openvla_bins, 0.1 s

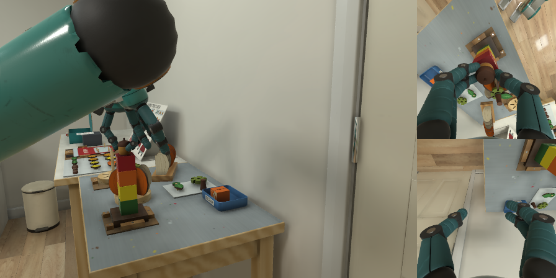R -106 9 608, 38 86 35, -46 -16 87, 69, tips 0 -44 145, 12 43 146, -12 43 147. L -223 15 778, 2 98 18, -98 -1 18, 23, tips 0 20 145, 12 -19 146, -12 -20 146. Base. Camera 361, -2 -98 -18

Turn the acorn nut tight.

128 128 128 128 128 128 140 128 128 128 128 128 128 128 128 128 128 128 128 128 132 129 18 128 133 130 128 124 129 128 124 129 128 128 128
